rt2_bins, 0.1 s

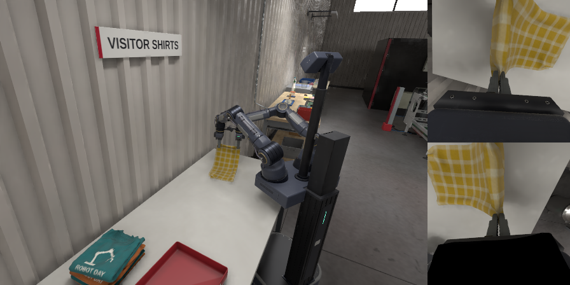R 535 68 161, -2 2 -100, 75 -66 -3, 3. L 632 183 151, -2 2 -100, -75 66 3, 3. Base. Camera -775 1093 889, 79 -48 -39, -51 -86 4

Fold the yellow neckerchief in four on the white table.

0 127 128 137 128 128 128 242 127 128 137 128 128 129 248 128 128 128
